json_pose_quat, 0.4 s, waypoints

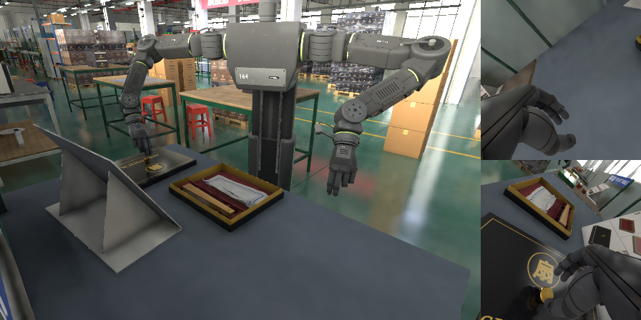R 327 -400 78, 1 3 -100, 55 83 3, 34, tips 13 16 104, 20 63 106, 6 62 105, -8 33 56, -18 33 50. L 444 310 123, 0 0 -100, -100 0 0, 22, tips 13 -22 105, 20 -56 106, 5 -57 105, -9 -34 55, -18 -33 50. Base. Camera 1098 301 478, -85 -33 -41, -36 93 0
{"right": {"position": [0.327, -0.400, 0.078], "rotation": [0.002, 0.289, 0.957, 0.018], "gripper": 0.034, "thumb": [0.013, 0.016, 0.104], "index": [0.020, 0.063, 0.106], "middle": [0.006, 0.062, 0.105], "ring": [-0.008, 0.033, 0.056], "little": [-0.018, 0.033, 0.050]}, "left": {"position": [0.444, 0.310, 0.123], "rotation": [0.000, -0.706, 0.708, -0.001], "gripper": 0.022, "thumb": [0.013, -0.022, 0.105], "index": [0.020, -0.056, 0.106], "middle": [0.005, -0.057, 0.105], "ring": [-0.009, -0.034, 0.055], "little": [-0.018, -0.033, 0.050]}, "base": [0.000, 0.000, 0.000]}

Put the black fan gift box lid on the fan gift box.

{"right": {"position": [0.327, -0.401, 0.041], "rotation": [0.005, 0.289, 0.957, 0.018], "gripper": 0.033, "middle": [0.006, 0.063, 0.105], "ring": [-0.008, 0.034, 0.055], "little": [-0.017, 0.033, 0.050]}, "left": {"rotation": [0.001, -0.706, 0.708, 0.000], "gripper": 0.021, "thumb": [0.013, -0.023, 0.104], "middle": [0.005, -0.056, 0.105]}}
